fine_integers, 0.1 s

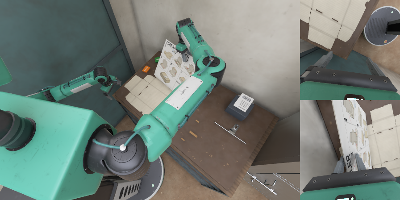R 739 -336 266, -12 -16 -98, -81 58 1, 34. L 470 111 167, 7 -2 -100, -98 20 -7, 110. Base. Camera 64 -370 1004, 40 23 -88, 25 -96 -14
73874,-33587,26590,13526,-26313,1249,3404,46973,11075,16737,-19569,24042,-854,11000,0,0,0

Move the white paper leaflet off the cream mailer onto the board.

72978,-32906,27259,13484,-26068,601,2404,46953,11112,16734,-19569,24041,-860,11000,-1,-1,-2
